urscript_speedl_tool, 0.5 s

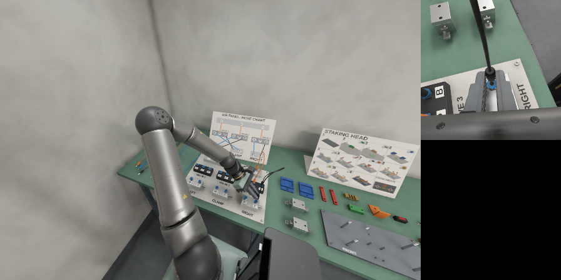R 216 625 356, 63 67 -40, -54 0 -84, 11. Base. Head -67 39. Camera 729, 0 63 78, 100 0 0

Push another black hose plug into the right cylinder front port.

speedl(in_tool([-0.025, -0.002, 0.022, 0.00, 0.00, 0.00]), a=5)
rq_move(254)
set_base([0.000, 0.000, 0.000])
set_head([0.00, 0.00])
